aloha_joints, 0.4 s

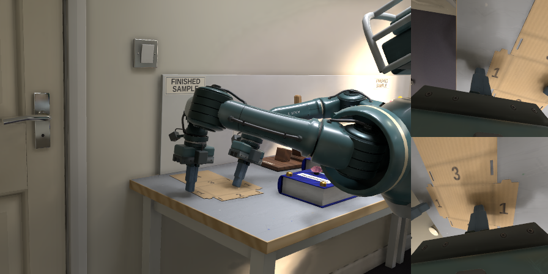R joints 98 6 -106 68 -64 61 -126, 527 74 15, 0 36 -93, 1 -93 -36, 0. L joints 105 36 -113 80 100 -81 35, 546 245 25, 1 9 -100, -8 -99 -9, 0. Torso joints 251. Base. Camera -401 1024 404, 74 -65 -19, -65 -76 5
[1.836, 0.636, -1.980, 1.390, 1.754, -1.419, 0.618, 0.00, 1.705, 0.110, -1.856, 1.179, -1.123, 1.063, -2.197, 0.00, 0.251, 0.000, 0.000, 0.000]

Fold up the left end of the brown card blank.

[1.802, 0.624, -1.980, 1.365, 1.738, -1.395, 0.585, 0.00, 1.694, 0.105, -1.865, 1.173, -1.126, 1.065, -2.197, 0.00, 0.250, 0.000, 0.000, 0.000]
